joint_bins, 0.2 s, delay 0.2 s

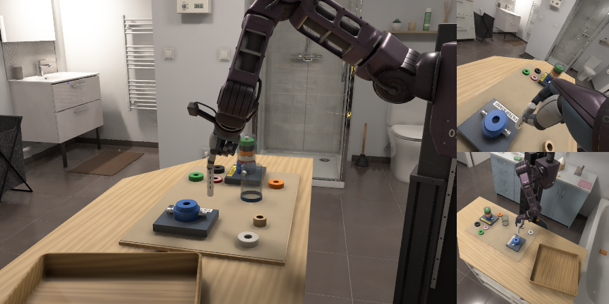R joints -27 133 -18 111 -83 70 2, 299 -505 989, 14 -26 -95, -89 -47 0, 4, tips 13 28 104, 13 51 105, 5 38 53, -9 35 47, -18 36 43. Torso joints 679. Base. Camera 1010 12 1282, -80 -53 -29, -55 83 0

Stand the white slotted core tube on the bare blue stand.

118 124 132 116 123 124 120 0 128 128 128 128 128 128 128 128 128 128 128 128 128 128 128 128 128 128 128
